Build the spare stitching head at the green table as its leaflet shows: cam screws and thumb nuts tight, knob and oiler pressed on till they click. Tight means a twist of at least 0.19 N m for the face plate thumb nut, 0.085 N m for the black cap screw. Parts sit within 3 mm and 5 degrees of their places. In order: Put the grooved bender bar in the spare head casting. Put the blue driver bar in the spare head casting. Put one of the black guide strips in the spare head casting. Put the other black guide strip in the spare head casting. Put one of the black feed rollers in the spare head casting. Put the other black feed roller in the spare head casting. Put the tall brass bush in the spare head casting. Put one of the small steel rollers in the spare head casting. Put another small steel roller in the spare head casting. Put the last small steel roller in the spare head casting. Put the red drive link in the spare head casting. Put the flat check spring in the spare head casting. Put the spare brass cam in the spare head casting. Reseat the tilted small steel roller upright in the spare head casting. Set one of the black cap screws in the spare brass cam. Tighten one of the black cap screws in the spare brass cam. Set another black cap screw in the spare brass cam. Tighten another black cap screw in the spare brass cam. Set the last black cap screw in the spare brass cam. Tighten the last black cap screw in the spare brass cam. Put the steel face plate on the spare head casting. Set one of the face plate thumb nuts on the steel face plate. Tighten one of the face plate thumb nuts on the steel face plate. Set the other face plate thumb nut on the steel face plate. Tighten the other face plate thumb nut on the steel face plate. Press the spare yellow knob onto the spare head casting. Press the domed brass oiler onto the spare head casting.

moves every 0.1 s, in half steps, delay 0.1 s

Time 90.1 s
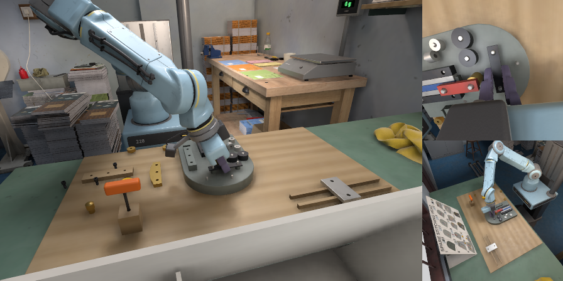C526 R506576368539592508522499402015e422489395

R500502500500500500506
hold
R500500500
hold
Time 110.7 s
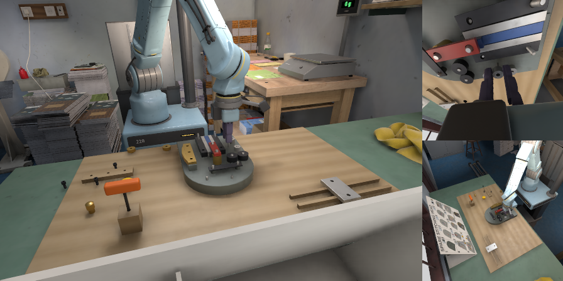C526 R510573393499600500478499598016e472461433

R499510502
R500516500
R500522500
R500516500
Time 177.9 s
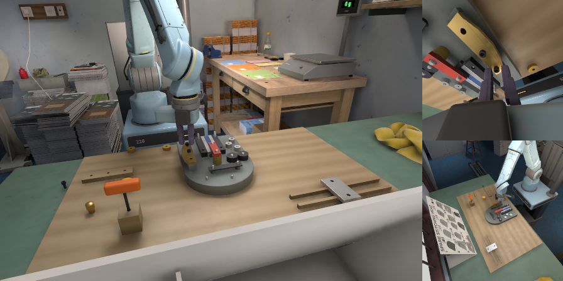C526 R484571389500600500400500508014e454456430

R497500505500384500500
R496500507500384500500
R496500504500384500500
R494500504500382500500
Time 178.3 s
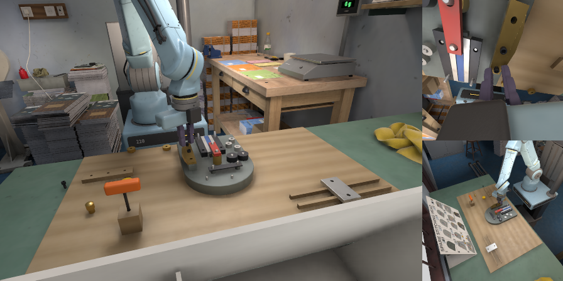C526 R483571391500600500430500428014e446457427

R493500501500384500500
R493500501501386498500
R494500499501388498500
R493500496500388500500
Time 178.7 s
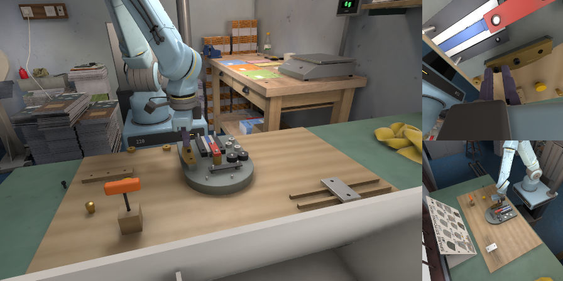C526 R482571391500600500511500401014e438459423

R495500497500388500500
R496500496500390500500e461520476
R496500494500392500500
R496502494500394500500e462526474
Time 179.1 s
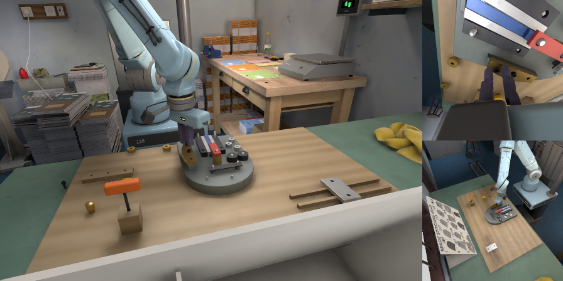C526 R481571390499600500582501442014e430463419

R500502496500408500500
R504500496501428498500
R505498498501460498500
hold
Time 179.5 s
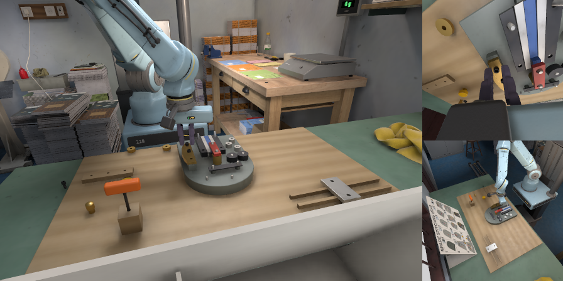C526 R481571389500600500600500507014e424467414

hold
R500502500500500500500
R500502500500500500485
R500500500
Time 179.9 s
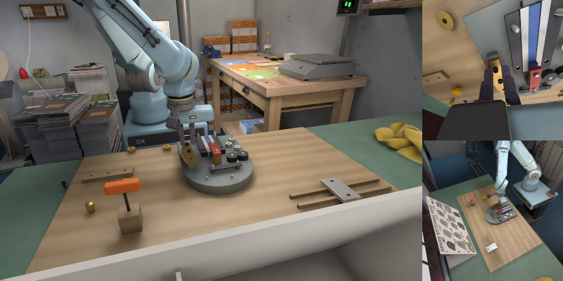C526 R481571389500600500599500513014e424467414

hold
hold
R498500499499504502500
R499500502501528503500
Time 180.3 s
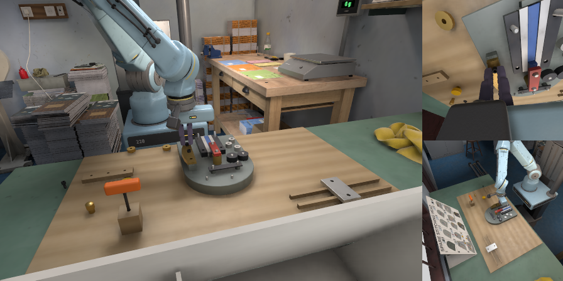C526 R481571389500600500599500513007e424468414

R499500502502558501500
R501500503500584500500e516488513
R501500503500600500500
R501500503500606500500
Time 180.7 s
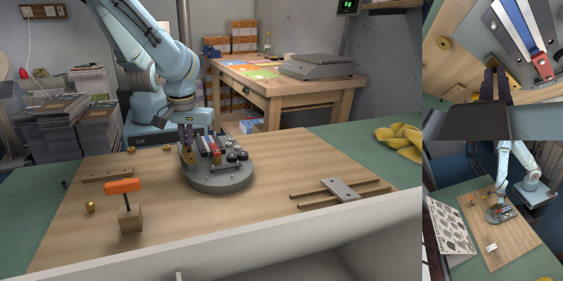C526 R481571390500600501594500465007e426466415

R501500503499610502500
R502500501499610502500
R502500501499610502500
R503500499499614502500
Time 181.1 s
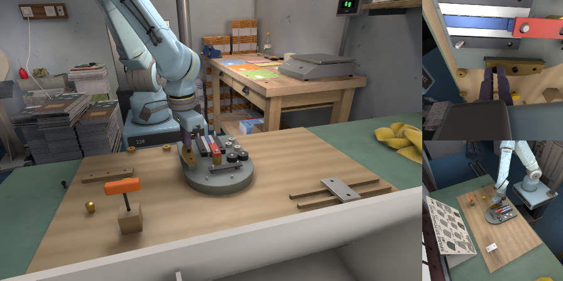C526 R482571390500600500537500407007e433462420

R503500499499614502500
R503500499500614500500
R504500497502614501500e530492513
R502500496502614501500
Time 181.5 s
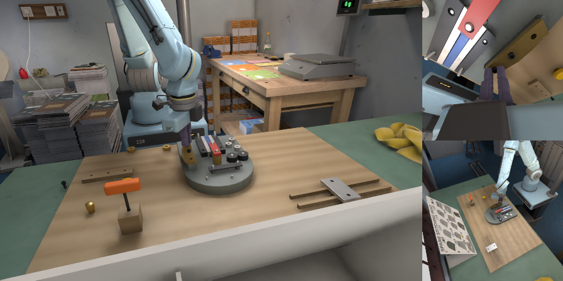C526 R482571390501600500453500412007e441459424

R502500496499612502500
R500500496499614502500
R500500496502614501500
R500500496502614501500
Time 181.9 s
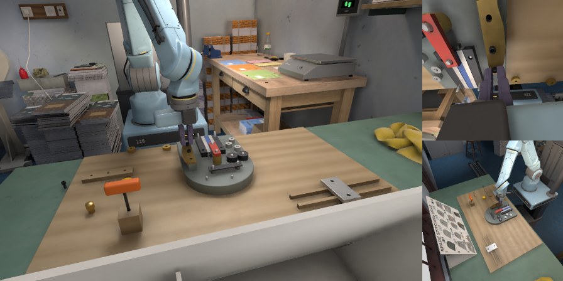C526 R483571390500600500403500478007e448457428

R497500496500612500500
R497500496500614500500e525498513
R497500496502614501500
R495500497502614501500
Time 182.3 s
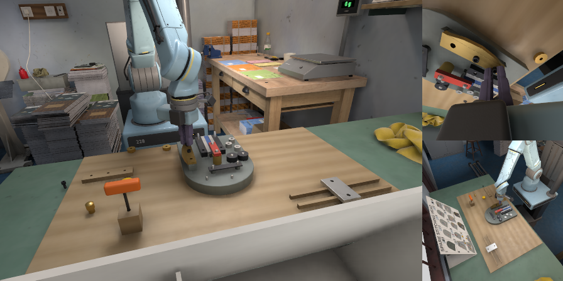C526 R483571389500600500420500559007e455456431

R495500497499612502500
R495500497499614502500
R496500500500614500500
R496500500500614500500
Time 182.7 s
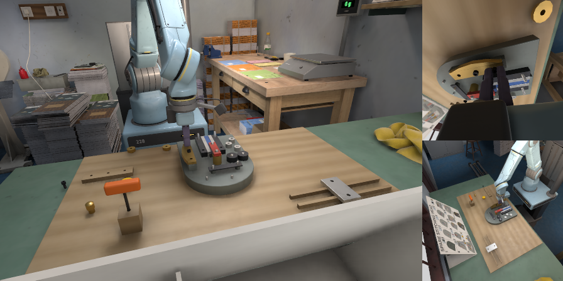C526 R482571388500600500493500600007e462456434

R496500500500612500500e525502513
R496500500500598500500
R497500501500578500500
R497500501500548500500
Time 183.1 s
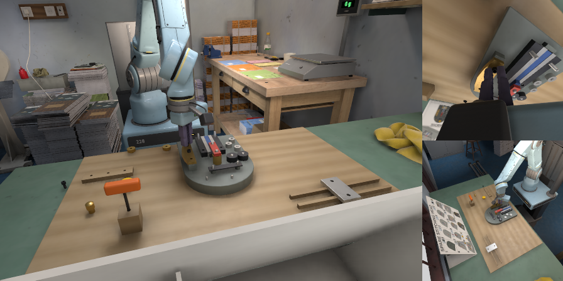C526 R482571389500600501565500576007e467457437

hold
hold
R498500499500498500510
R498500499500498500507
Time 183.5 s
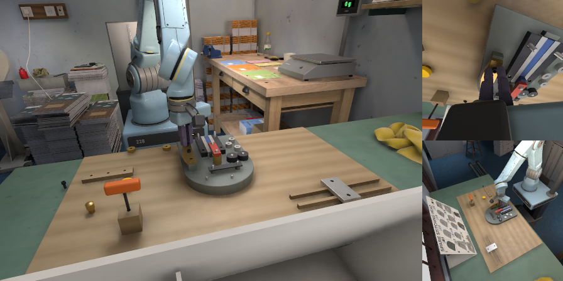C526 R481571389500600501575499566007e469457438

hold
hold
hold
R501500498500476500500
R500500496500448500500
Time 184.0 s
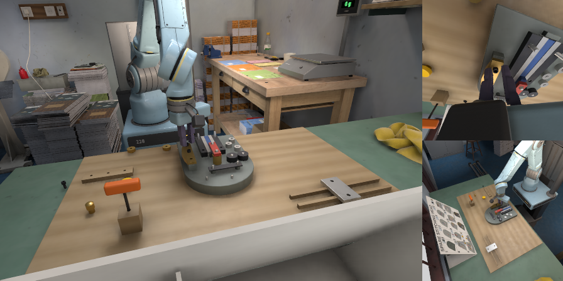C526 R481571389500600501573500568015e469457438

R501500494500420500500
R504500496500398500500
R505500498500388500500
R506500501500386500500
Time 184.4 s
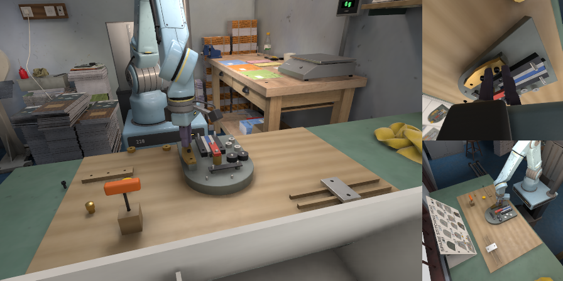C526 R482571388500600500516500599015e465457435

R508500502500388500500
R508500502500386500500e467500481
R505500503500386500500
R502500505500386500500
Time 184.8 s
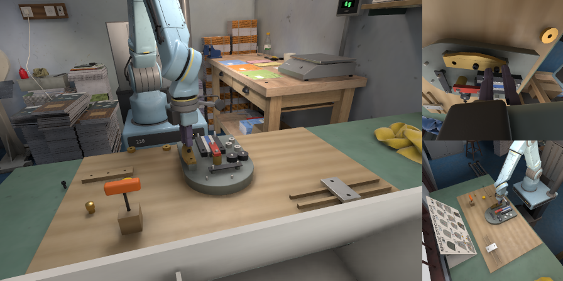C526 R483571388500600500436500576015e458456432

R503500508500386500500
R504500506500386500500
R501502507500386500500
R499500506500388500500
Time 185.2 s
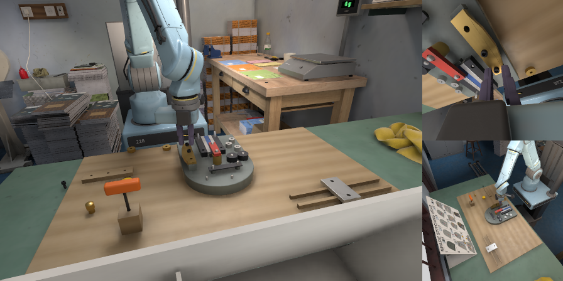C526 R484571389500600500400500500015e452457429

R496500507500388500500
R496500507500386500500
R496500504500386500500e461508480
R494500504500386500500
